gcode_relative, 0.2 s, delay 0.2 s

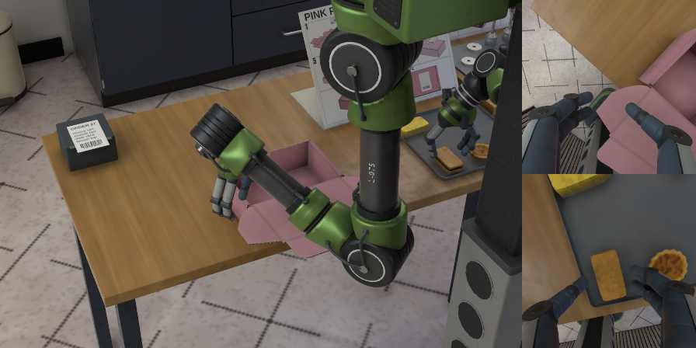R 440 -262 843, 10 -2 -99, -19 -98 0, 57, tips 0 -38 145, 12 37 147, -12 37 146. L 362 329 960, 6 4 -100, 57 -82 0, 45, tips 0 32 145, 12 -30 146, -12 -30 146. Base. Camera -792 810 2009, 71 -33 -62, -43 -90 -1

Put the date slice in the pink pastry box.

T1 G91 G1 X0.1 Y-0.3 Z-3.0 A0.0 B0.0 C0.0 S56.9
T2 G91 G1 X0.0 Y0.0 Z0.0 A0.0 B0.0 C0.0 S44.9
